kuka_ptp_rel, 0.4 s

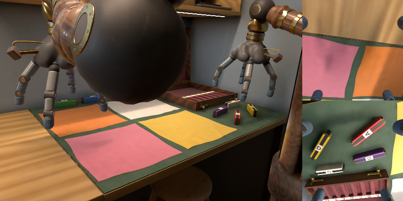R joints -33 -22 29 130 10 -102 -35, 414 -270 121, 14 0 -99, 70 71 9, 182, tips 0 -101 179, 101 0 179, 0 101 179, -101 0 179. L joints -46 -23 54 125 18 -102 -113, 438 385 128, 14 2 -99, 40 91 8, 195, tips 0 110 179, 110 0 179, 0 -110 179, -110 0 179. Torso joints 550. Base. Camera -223 471 324, 85 -46 -28, -47 -88 3

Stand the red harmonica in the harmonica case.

R: PTP_REL {A1 1.23, A2 -0.38, A3 -2.02, A4 -0.12, A5 -1.00, A6 0.79, A7 5.46}
R: GRIP(169.1)
R: SET_thumb({thumb_x 0.0, thumb_y 3.8, thumb_z -0.5})
R: SET_index({index_x -6.5, index_y 0.0, index_z -0.1})
R: SET_middle({middle_x 0.0, middle_y -6.5, middle_z -0.1})
R: SET_ring({ring_x 6.5, ring_y 0.0, ring_z -0.1})
